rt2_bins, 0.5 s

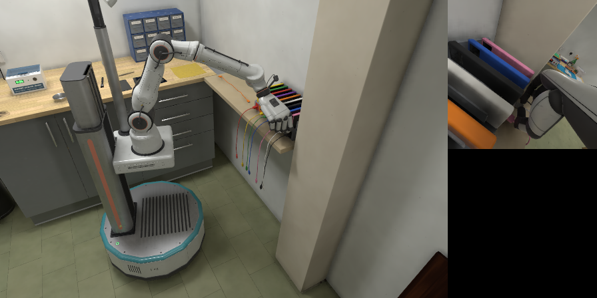R 702 -181 927, 15 1 -99, 42 -91 5, 1, tips 24 50 155, 26 81 157, 9 64 89, -15 61 80, -31 59 72. Base. Camera 241 -1273 1728, 13 78 -61, 98 -18 -1

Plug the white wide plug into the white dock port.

0 128 130 128 128 128 119 254 128 128 128 128 128 128 128 128 128 128 128 128 128 128 128 128 128 128
